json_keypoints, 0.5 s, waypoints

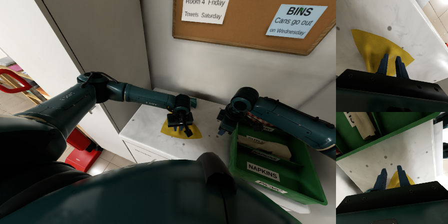R 455 -123 126, 12 -2 -99, -97 23 -12, 29. L 436 76 69, 15 4 -99, -40 92 -2, 21. Base. Camera 103 24 580, 62 20 -75, 31 -95 0
{"right": {"points": [441.1, -120.9, 245.2, 478.9, -128.3, 128.9, 431.2, -117.0, 123.1]}, "left": {"points": [418.1, 71.1, 187.3, 427.6, 94.7, 68.3, 443.9, 57.2, 69.1]}, "base": [0.0, 0.0, 0.000]}

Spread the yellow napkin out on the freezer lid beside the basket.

{"right": {"points": [453.6, -81.7, 215.2, 485.2, -79.8, 96.9, 436.3, -85.8, 94.0]}, "left": {"points": [431.2, 119.5, 182.6, 418.8, 137.2, 62.6, 455.5, 113.1, 63.3]}, "base": [0.0, -0.1, 0.000]}
